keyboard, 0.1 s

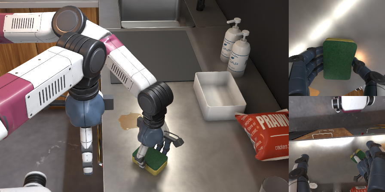R -99 585 526, 0 100 0, -11 0 99, 126, tips 0 -75 145, 23 74 147, 0 74 147, -23 74 147. L 56 820 686, 0 100 0, -62 0 -79, 56, tips 0 39 145, 23 -35 147, 0 -35 147, -23 -35 147. Camera 846, 3 65 76, 100 -4 0

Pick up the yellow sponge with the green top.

L> x16 thumb 0 1 0 middle 0 -1 0
